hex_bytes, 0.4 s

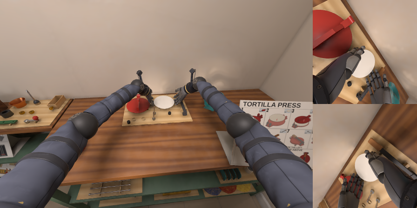R 81 456 646, -95 28 16, 32 82 47, 30, tips 55 104 74, 27 143 97, 4 154 101, -16 145 97, -40 123 85. L 33 456 642, 90 29 32, 40 -82 -41, 29, tips 56 -104 74, 27 -143 97, 4 -153 101, -17 -145 97, -40 -123 85. Base. Head 0 40. Camera 562, 0 64 76, 100 0 0

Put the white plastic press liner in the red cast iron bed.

80E7D28298037F07F7B108008008008008008008127FB8057EF8077F980080080080C82A821800800800B1A80080080080080080080080580C7F47F37FB800800800800800800800800
